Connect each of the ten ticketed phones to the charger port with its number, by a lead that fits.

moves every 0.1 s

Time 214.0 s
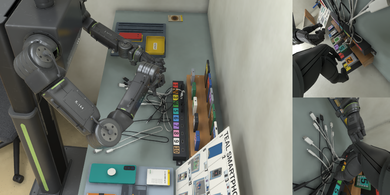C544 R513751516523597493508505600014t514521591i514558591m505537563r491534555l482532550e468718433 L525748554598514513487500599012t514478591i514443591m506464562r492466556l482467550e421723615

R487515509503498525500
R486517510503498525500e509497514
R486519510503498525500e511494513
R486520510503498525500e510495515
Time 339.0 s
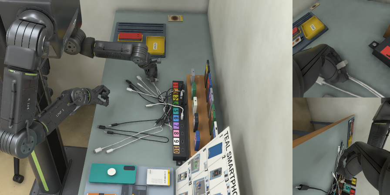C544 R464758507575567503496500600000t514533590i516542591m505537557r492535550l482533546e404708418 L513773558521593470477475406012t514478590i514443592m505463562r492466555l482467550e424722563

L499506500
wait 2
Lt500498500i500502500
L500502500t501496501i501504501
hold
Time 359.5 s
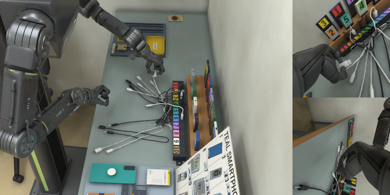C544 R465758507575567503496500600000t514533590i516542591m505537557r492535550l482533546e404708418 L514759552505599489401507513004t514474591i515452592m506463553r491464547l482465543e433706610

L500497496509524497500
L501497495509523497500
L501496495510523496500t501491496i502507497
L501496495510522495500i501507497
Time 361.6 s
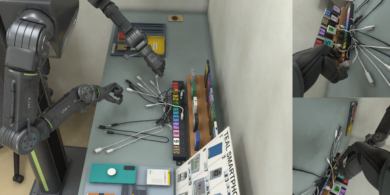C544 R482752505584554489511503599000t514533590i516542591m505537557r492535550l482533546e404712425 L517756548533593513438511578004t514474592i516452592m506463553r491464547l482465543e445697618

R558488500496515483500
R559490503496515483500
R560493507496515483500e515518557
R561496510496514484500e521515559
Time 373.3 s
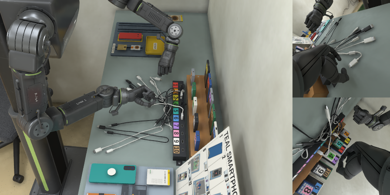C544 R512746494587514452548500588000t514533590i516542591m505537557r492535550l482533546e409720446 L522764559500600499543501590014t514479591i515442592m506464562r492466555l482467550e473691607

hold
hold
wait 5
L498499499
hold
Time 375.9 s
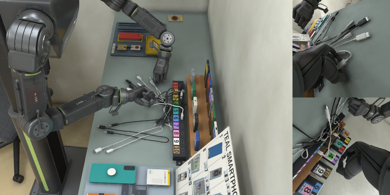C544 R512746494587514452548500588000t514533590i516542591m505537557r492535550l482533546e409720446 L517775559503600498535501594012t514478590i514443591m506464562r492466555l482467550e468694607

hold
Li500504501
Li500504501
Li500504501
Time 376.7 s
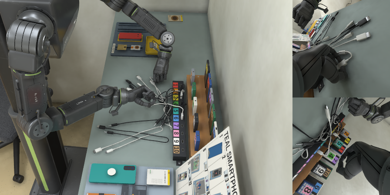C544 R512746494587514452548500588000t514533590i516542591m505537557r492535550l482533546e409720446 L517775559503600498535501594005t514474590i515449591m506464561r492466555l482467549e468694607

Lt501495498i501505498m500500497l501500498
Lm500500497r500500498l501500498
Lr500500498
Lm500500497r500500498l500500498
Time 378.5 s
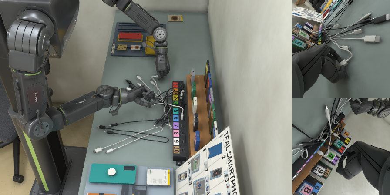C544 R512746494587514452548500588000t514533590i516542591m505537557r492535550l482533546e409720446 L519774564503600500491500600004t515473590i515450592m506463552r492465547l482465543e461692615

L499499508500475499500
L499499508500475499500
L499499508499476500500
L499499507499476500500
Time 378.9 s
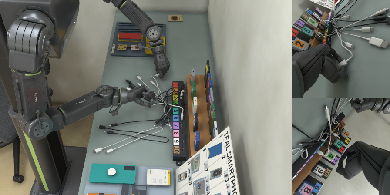C544 R512745494587514452548500588000t514533590i516542591m505537557r492535550l482533546e409720446 L519774567503600501466500594004t515473590i515450592m506463552r492465547l482465543e457690619

L498499507500476500500
L497499507500475500500
L496499507500475500500
L495500506500475500500
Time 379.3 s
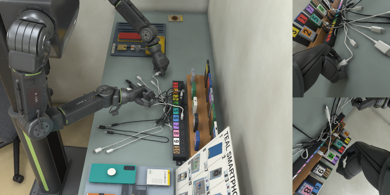C544 R512746494587514452548500588000t514533590i516542591m505537557r492535550l482533546e409720446 L518774570502600502439500579004t515473590i515450592m506463552r492465547l482465543e453688622

L496499505500475499500
L496499505500475499500
L495499506500475499500
L495500506500475500500
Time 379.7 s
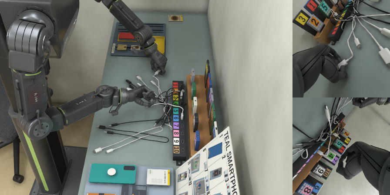C544 R512746494587514452548500588000t514533590i516542591m505537557r492535550l482533546e409720446 L517774572502600502420500559004t515473590i515450592m506463552r492465547l482465543e445692622

L495500505500475500500
L495500504500474500500
L494499504501474500500
L493499504501475500500
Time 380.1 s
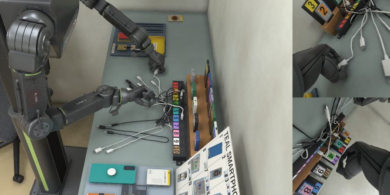C544 R512746494587514452548500588000t514533590i516542591m505537557r492535550l482533546e409720446 L515774573501600502406500534004t515473590i515450592m506463552r492465547l482465543e436699618

L493499503501475499500
L493499502501475499500
L493500501501475500500
L493499500500475500500
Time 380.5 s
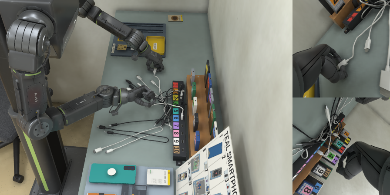C544 R512745494587514452548500588000t514533590i516542591m505537557r492535550l482533546e409720446 L513774575500600503400500506004t515473590i515450592m506463552r492465547l482465543e427706610

L493500500500475500500
L493500499500475500500
L493500498501475500500
L494499498501480500500
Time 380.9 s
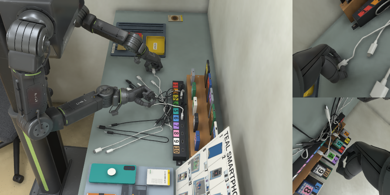C544 R512745494587514452548500588000t514533590i516542591m505537557r492535550l482533546e409720446 L511774575499600502402500478004t515473590i515450592m506463552r492465547l482465543e422712600

L496499499501487500500
hold
hold
hold
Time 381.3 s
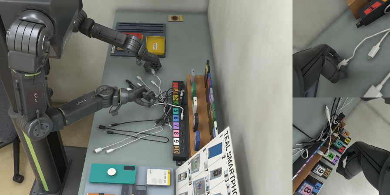C544 R512746494587514452548500588000t514533590i516542591m505537557r492535550l482533546e409720446 L510774575499600503406500467004t515473590i515450592m506463552r492465547l482465543e420715595

hold
hold
L498499498500492500500
L496499498500484500500
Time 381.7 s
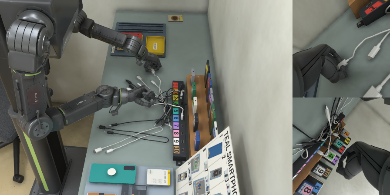C544 R512746494587514452548500588000t514533590i516542591m505537557r492535550l482533546e409720446 L510774575499600503406500466004t515473590i515450592m506463552r492465547l482465543e420715595

L495499497500478500500
L494499496500476500500
L495500496501475500500
L495500496501475500500e502508469
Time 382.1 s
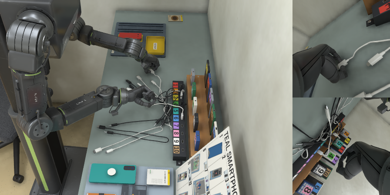C544 R512745494587514452548500588000t514533590i516542591m505537557r492535550l482533546e409720446 L509774574498600502418500443004t515473590i515450592m506463552r492465547l482465543e419718585

L495500495501475500500
L495500495500475500500
L496501494500475500500
L497502494500475500500
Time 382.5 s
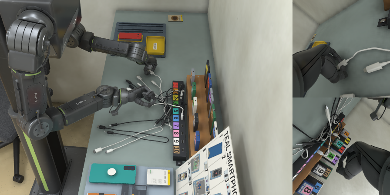C544 R512746494587514452548500588000t514533590i516542591m505537557r492535550l482533546e409720446 L507774572497600501440500420004t514473590i515450592m506463552r492465547l482465543e421721575

L498502493500475500500e508504454
L498501494500477500500t501494497i501506497r500499500e508502447
L497501495501483500500t500498499i500502499e505500456
L498500497501491500500t500501500i500499500r500501500e503499475
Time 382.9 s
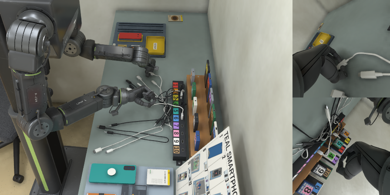C544 R512746494587514452548500588000t514533590i516542591m505537557r492535550l482533546e409720446 L507775570497600501461500408004t514473590i515450592m506463552r492464547l482465543e424721560

L498500499t500501500r500501500
Lt500502500i500498500
Lt500503500i500497500
Lt500506500i499493500m500500502r500500501l500500501
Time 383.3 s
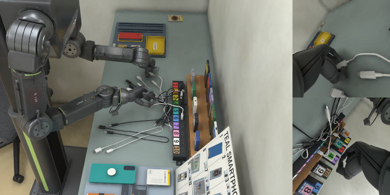C544 R512746494587514452548500588000t514533590i516542591m505537557r492535550l482533546e409720446 L507775570497600501462500407008t514476590i515447591m506463552r492465547l482465543e424721557

Lt500506500i499491500m500501505r500500503l501502502
Li499492500r500501503l500501504
Lt500501500i499494500m500500505r500501506l500501503
L499499500m499500505
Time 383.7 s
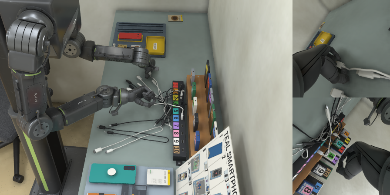C544 R512746494587514452548500588000t514533590i516542591m505537557r492535550l482533546e409720446 L507775570497600501462500407017t514481590i514439591m506463558r492466552l482467546e424721557

L500494500t500499500l500500503e499499494
L500488500i500501500m500500503e498499488
L499481500500502500500i500503500r499500502e496498485
L499478500500505500500i500502500l501500502e493498489
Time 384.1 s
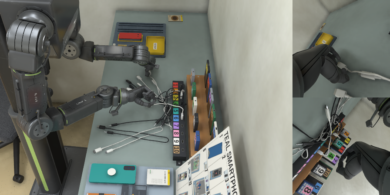C544 R512746494587514452548500588000t514533590i516542591m505537557r492535550l482533546e409720446 L507772570497600501462500408016t514480590i514439591m505463562r492466554l482467549e423721555

L499480500499511499500t500499500e489500505
L499484501499517498500t500496499i500503499m500500499r500500499l501500500e487501524
L499488501499521498500t500501500i500501500m500500501r501500500l500501500e486501539
L499492501499524498500t500498499i501504499m500500499r500500499l500500499e486499541
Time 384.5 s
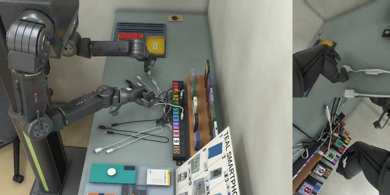C544 R512745494587514452548500588000t514533590i516542591m505537557r492535550l482533546e409720446 L507766570499600501445500416014t514479590i514441591m506463562r492466555l482467550e419721559

L500495500498525499500t500501500i500501500m500500501r500500501l500500501
L500497500498526499500t500497499i500503499m500500499r500500499l500500499
L500497499498525499500t500501501i500499501m500500501r500500501l500500501
L500498500498525499500e493494541
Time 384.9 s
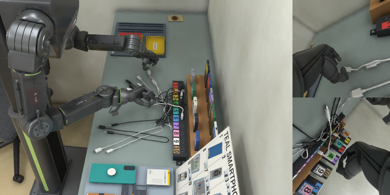C544 R512746494587514452548500588000t514533590i516542591m505537557r492535550l482533546e409720446 L507765570500600500426499433011t514477590i514443590m506463562r492466555l482467549e416720571

L500499500498525499500t500502501
L501499500498526500500
L501499500498526500500r500500499
L501499500498525500500
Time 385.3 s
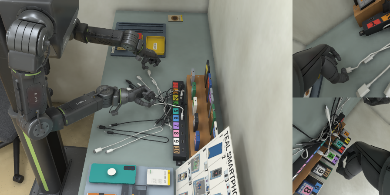C544 R512745494587514452548500588000t514533590i516542591m505537557r492535550l482533546e409720446 L508765570499600498408499461014t514479591i514442591m506463563r492466556l482467550e415718584

L501500499498525500500
L501500499498524500500
L500500499498517500500
L499499500
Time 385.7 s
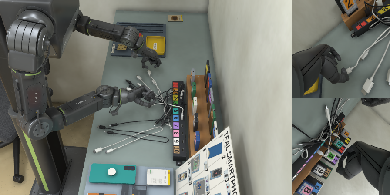C544 R512745494587514452548500588000t514533590i516542591m505537557r492535550l482533546e409720446 L508765570499600496402498483014t514479591i514442591m506463563r492466555l482467550e416714595

L499499500
hold
hold
L500499499500508500500e505492516
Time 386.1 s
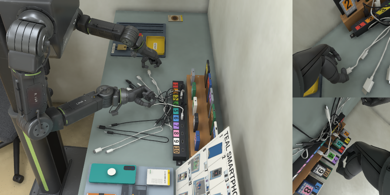C544 R512745494587514452548500588000t514533590i516542591m505537557r492535550l482533546e409720446 L508765570499600495401498485014t514479591i514442591m506463563r492466555l482467550e416713597

L500500499499517499500
L501500500499523499500
L501500500498525500500
L501499500498525500500
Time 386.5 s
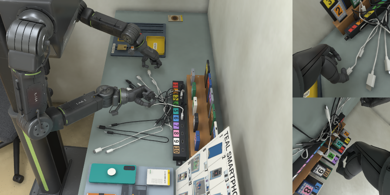C544 R512745494587514452548500588000t514533590i516542591m505537557r492535550l482533546e409720446 L509765570498600495400498506014t514479591i514442591m506463563r492466555l482467550e420708606

L501499499498526500500
L501500499498526500500
L501499499498526500500
L501500499498525500500
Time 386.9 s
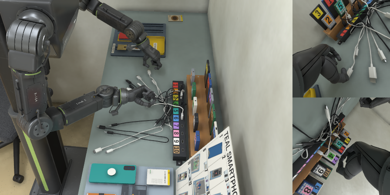C544 R512746494587514452548500588000t514533590i516542591m505537557r492535550l482533546e409720446 L509765569496600494408499538014t514479591i514442591m506463563r492466555l482467550e427700617

L501499499498525500500
L502500499498525501500
L502499499498525502500
L503500498498525504500
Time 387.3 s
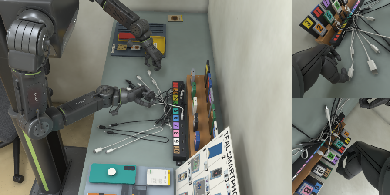C544 R512746494587514452548500588000t514533590i516542591m505537557r492535550l482533546e409720446 L510765569494600493420499560014t514479591i514442591m506463563r492466555l482467550e437692624

L503500498499525505500
L504500497499525506500
L504500496499525506500
L504500495498525506500
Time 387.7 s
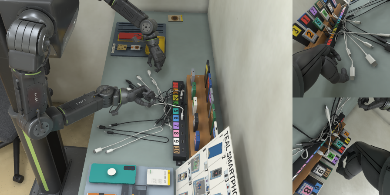C544 R512746494587514452548501588000t514533590i516542591m505537557r492535550l482533546e409720446 L511766569485599495443495582014t514479591i514442591m506463563r492466555l482467550e446690623

L503500495498525505500
L503500496499525505500
L503500496499525505500
L504500496499525505500
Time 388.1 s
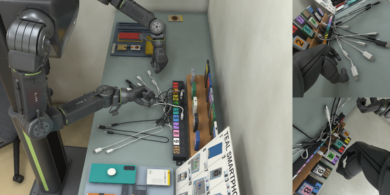C544 R512746494587514452548500588000t514533590i516542591m505537557r492535550l482533546e409720446 L512766568478598499468494595014t514479591i514442591m506463563r492466555l482467550e453693618

L504501496499525505500
L504501495499525505500
L503501495499525505500e531500479
L503501495499525505500e534494481
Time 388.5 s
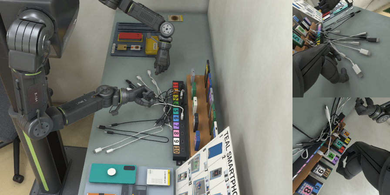C544 R512746494587514452548500588000t514533590i516542591m505537557r492535550l482533546e409720446 L514767567473596504497495600014t514479591i514442591m506463563r492466555l482467550e462695611

L503500496499525504500e536490481
L504500496499525504500e535489479
L504500496499525504500e534489476
L503501496499525504500e535487474
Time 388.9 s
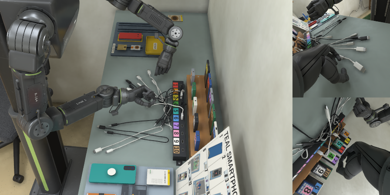C544 R512746494587514452548500588000t514533590i516542591m505537557r492535550l482533546e409720446 L515767566471595510522497598014t514479591i514442591m506463563r492466555l482467550e474692605

L503501496499524504500e536482473
L502500496499521503500e535480474
L503499498499518503500e530481475
hold
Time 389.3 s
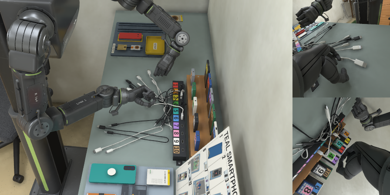C544 R512746494587514452548500588000t514533590i516542591m505537557r492535550l482533546e409720446 L516768565470594516547500588014t514479591i514442591m506463563r492466555l482467550e485686597

L501499500500506501500
hold
hold
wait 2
R499499499 L498499499
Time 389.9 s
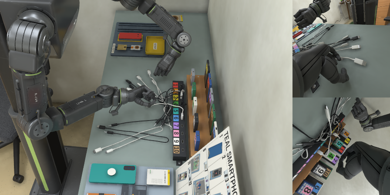C544 R512746494587514452548500588000t514533590i516542591m505537557r492535550l482533546e409720446 L516768565470594517550500586014t514479591i514442591m506463563r492466555l482467550e487684594

Re499505500 Le501500504
Re497510500 Le501502508
Re496515500 Le501505511
Re496519500 L499498500e500507513
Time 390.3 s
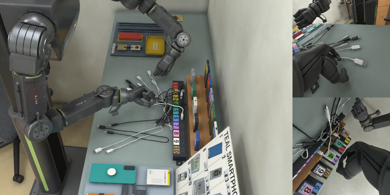C544 R512746494587514452548501588000t514533590i516542591m505537557r492535550l482533546e408723446 L516768565470594517550500587014t514479591i514442591m506463563r492466555l482467550e487685597

Re497522499 Le500508514
Re498524498 Le501509515
Re499526497 Le501509514
Re501526497 Le501509513
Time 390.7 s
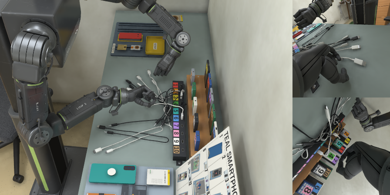C544 R512745494587514452548500588000t514533590i516542591m505537557r492535550l482533546e407730445 L516767565470594517550500586014t514479591i514442591m506463563r492466555l482467550e487688602

Re502525496 L499499499e501509511
Re503524496 Le501508510
Re504521497 Le501507508
R499500499e504518497 L499500500e501506506
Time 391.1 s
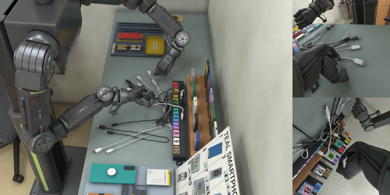C544 R512745494587514452548500588000t514533590i516542591m505537557r492535550l482533546e408738444 L516767565470594517550500587014t514479591i514442591m506463563r492466555l482467550e487690606

Re503513498 L499500499e501505504
hold
hold
hold
hold
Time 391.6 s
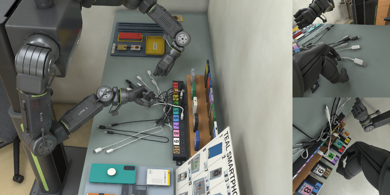C544 R512745494587514452548500588000t514533590i516542591m505537557r492535550l482533546e408741444 L516768565470594517550500587014t514479591i514442591m506463563r492466555l482467550e487691607

L499489506499498497500e497488511
L499477514498495493500e490474525
L499463525496490489500e481462539
R499499501501500500500r500499501 L498456532495487487500
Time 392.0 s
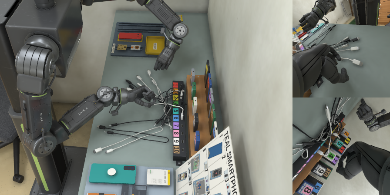C544 R512746494587514452548500588000t514533590i516542591m505537557r492535550l482533546e408741444 L517760570477596513544498590014t514479591i514442591m506463563r492466555l482467550e485685613

R500496505505500502500t500501500i500501499m500500502l500500501 L498455536494485485500
R502493510509500504500t501499500i500503500m500499503r500500502l500500503 L498459537494485484500
R505489516515500507500t501493501i499511501m500500504r500500502 L498466538494485484500
R506487519518500509500t500489501i498513501m500500504l501499503e517504513 L499474536495485485500
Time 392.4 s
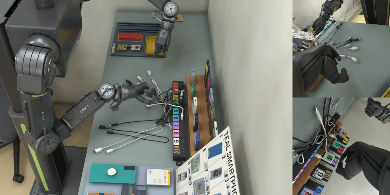C544 R513744497586521454548495587000t515532590i516546591m505536560r492535552l482533548e410742446 L517748580491600505530498595014t514479591i514442591m506463563r492466555l482467550e469675628

R505490515514500507500m500500502r500500502e528501496 L499484526496489489500
R503494509508500504500m500500502l500500501e541496475 L499492514
R501498502t500498500r500500502l500500501e551490460
Re557484457
